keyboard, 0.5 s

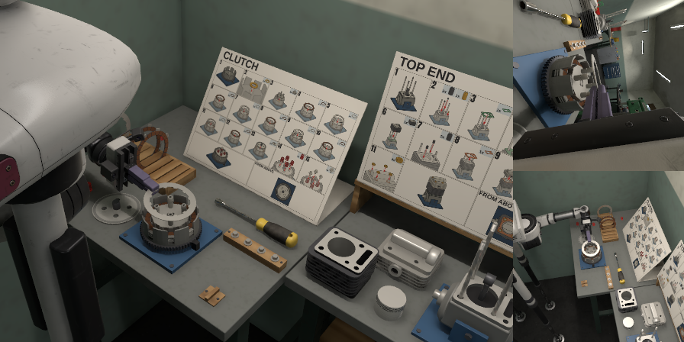R -177 732 914, 78 17 -60, 14 -99 -10, 1. Base. Camera 1643, 4 59 80, 100 -6 0

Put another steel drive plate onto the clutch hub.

> d2 f14 x1
